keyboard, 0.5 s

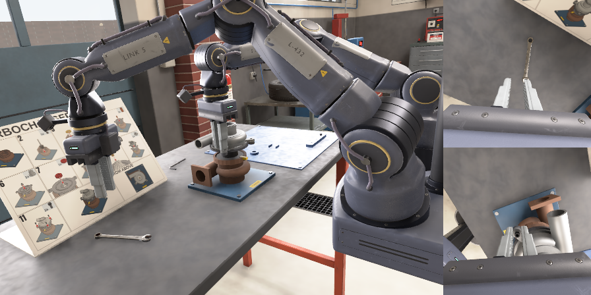R -28 256 794, 0 100 0, -60 0 80, 14. L -264 256 579, 0 100 1, 21 -1 98, 22. Base. Camera 394, -3 32 95, 100 10 0

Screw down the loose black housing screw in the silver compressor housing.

R> d7 s3 q60
